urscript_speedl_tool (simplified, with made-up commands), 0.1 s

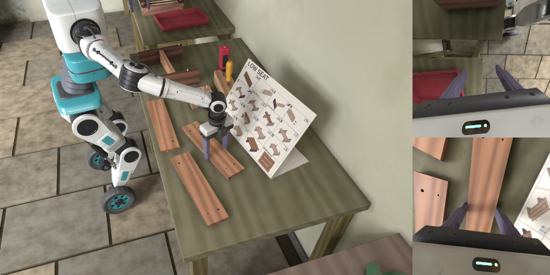R 41 985 922, 0 100 0, 82 0 57, 80. L -373 779 1842, 0 100 0, -90 0 -44, 86. Base. Camera 998, 0 70 71, 100 0 0

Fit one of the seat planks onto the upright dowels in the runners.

right: speedl(in_tool([0.001, -0.001, -0.091, 0.00, 0.00, 0.00]), a=5)
right: rq_move(124)
left: speedl(in_tool([0.046, -0.009, -0.010, -0.04, 0.27, 0.00]), a=5)
left: rq_move(62)
set_base([0.000, 0.000, 0.00])
